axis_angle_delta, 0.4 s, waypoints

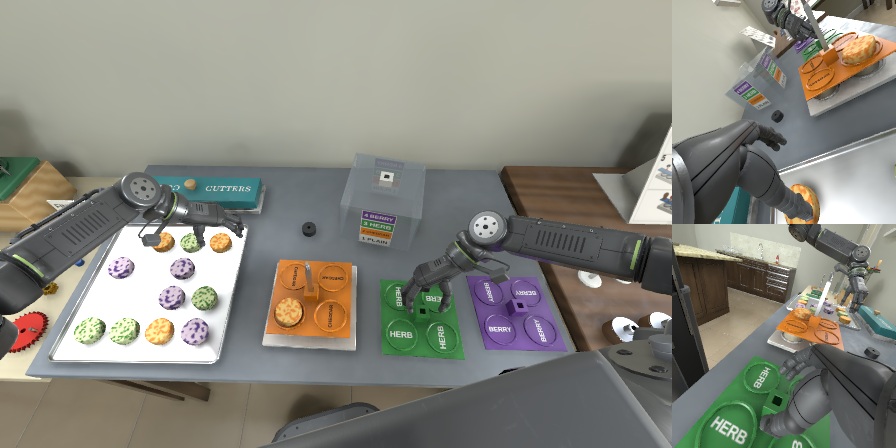R 301 -255 58, -45 14 -88, 30 95 0, 53, tips 12 6 104, 20 72 106, 6 72 105, -9 34 55, -18 34 49. L 565 151 82, 1 -1 -100, -10 99 -1, 74, tips 12 4 105, 20 -83 106, 5 -83 106, -8 -34 55, -18 -33 50. Base. Camera 125 -18 655, 58 -14 -80, -24 -97 0

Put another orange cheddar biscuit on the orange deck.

right position: 0.0 0.0 0.0; thumb: 0.0 0.0 0.0; index: 0.0 0.0 0.0; middle: 0.0 0.0 0.0; ring: 0.0 0.0 0.0; little: 0.0 0.0 0.0
left position: 3.5 2.1 -3.0; rotation: 0.08 0.08 0.99 9.4; thumb: 0.0 0.0 0.0; index: 0.0 0.0 0.0; middle: 0.0 0.0 0.0; ring: 0.0 0.0 0.0; little: 0.0 0.0 -0.1
base: 0.0 0.0 0.0
